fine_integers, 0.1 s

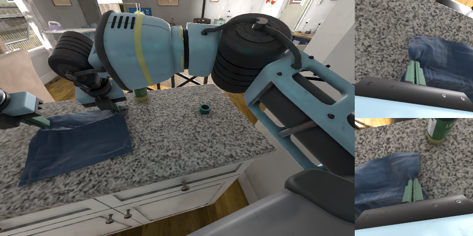R 593 79 985, 40 1 -91, 1 -100 0, 2. L 591 290 986, 40 0 -91, 1 -100 0, 2. Camera 213 -26 1252, 69 -23 -69, -32 -95 0
59257,7938,98539,-30687,-203,-6470,160,59105,29043,98571,-30727,-152,-6493,160

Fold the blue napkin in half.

59900,6969,103801,-30424,-66,-7609,64,59937,28326,103831,-30462,-13,-7633,0
